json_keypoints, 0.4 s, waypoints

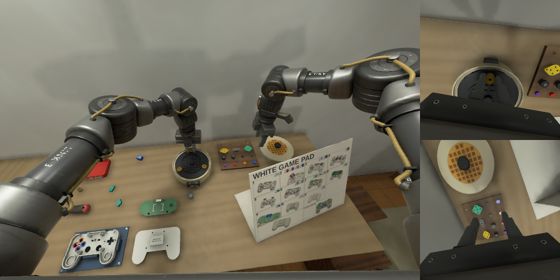R 624 -249 156, 0 0 -100, -100 -5 0, 50. L 634 71 77, -1 0 -100, -5 -100 0, 19. Base. Camera 155 -28 701, 65 1 -76, -1 -100 -2
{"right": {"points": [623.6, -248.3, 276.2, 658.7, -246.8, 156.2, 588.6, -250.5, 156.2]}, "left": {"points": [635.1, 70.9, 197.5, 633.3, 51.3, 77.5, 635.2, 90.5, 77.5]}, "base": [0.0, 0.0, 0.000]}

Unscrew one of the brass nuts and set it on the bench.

{"right": {"points": [623.8, -248.4, 275.8, 658.7, -247.0, 155.7, 588.6, -250.6, 155.8]}, "left": {"points": [634.5, 72.7, 205.2, 633.3, 62.8, 85.2, 633.8, 82.8, 85.3]}, "base": [0.0, -0.2, -0.001]}
